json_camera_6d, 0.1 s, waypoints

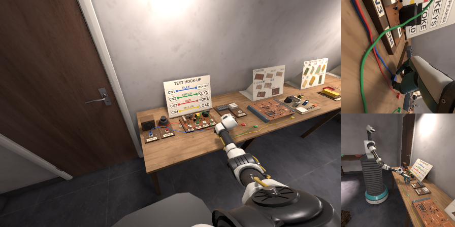R 459 83 902, 66 44 62, -23 -66 71, 12, tips 15 28 124, 15 66 125, 6 43 74, -10 40 66, -21 39 60. Base. Head -20 42. Camera 694, 0 -73 -68
{"arm": {"position": [0.459, 0.083, 0.902], "rotation": [-0.717, 0.612, 0.334, -0.231, -0.661, 0.714], "gripper": 0.012, "thumb": [0.015, 0.028, 0.124], "index": [0.015, 0.066, 0.125], "middle": [0.006, 0.043, 0.074], "ring": [-0.010, 0.040, 0.066], "little": [-0.021, 0.039, 0.060]}, "base": [0.000, 0.000, 0.000], "head": [-0.348, 0.734]}

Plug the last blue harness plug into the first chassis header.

{"arm": {"position": [0.460, 0.089, 0.906], "rotation": [-0.717, 0.607, 0.341, -0.224, -0.665, 0.712], "gripper": 0.012, "thumb": [0.015, 0.028, 0.124], "index": [0.015, 0.066, 0.125], "middle": [0.007, 0.044, 0.073], "ring": [-0.010, 0.041, 0.067], "little": [-0.021, 0.039, 0.060]}, "base": [0.000, 0.000, 0.000], "head": [-0.341, 0.725]}
